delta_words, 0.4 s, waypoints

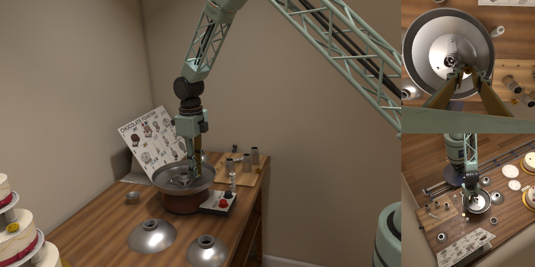R -58 542 1101, 0 100 0, 47 0 88, 25. Camera 665, -2 33 94, 100 7 0

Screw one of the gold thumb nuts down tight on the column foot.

R tipaway 0 open 15
